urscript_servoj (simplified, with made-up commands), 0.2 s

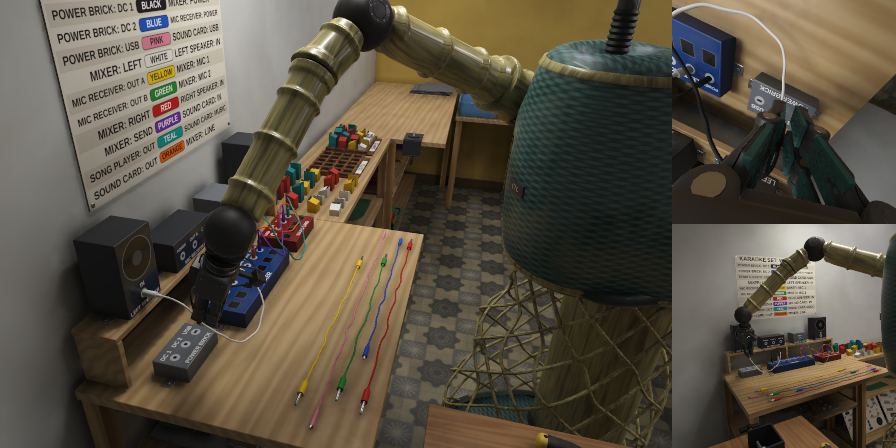R joints 118 -12 32 77 -61 -53 85, 859 103 155, 27 -29 -92, 34 92 -19, 10. Torso joints 672. Base. Camera 741 909 762, -14 -87 -46, -99 15 2
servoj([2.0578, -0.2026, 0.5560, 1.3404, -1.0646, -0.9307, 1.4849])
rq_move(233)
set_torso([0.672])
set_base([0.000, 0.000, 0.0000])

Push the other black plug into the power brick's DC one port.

servoj([2.0140, -0.2222, 0.5180, 1.2666, -1.0972, -0.8577, 1.5757])
rq_move(243)
set_base([0.000, 0.000, 0.0001])
